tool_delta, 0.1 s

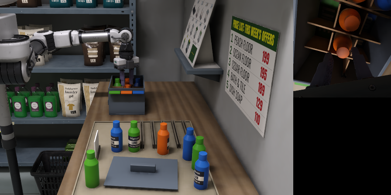R -90 450 1441, 1 100 0, 85 -1 52, 34. Base. Camera 587, 0 34 94, 100 -1 0

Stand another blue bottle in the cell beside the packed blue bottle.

R477485479500500508508 B500500500
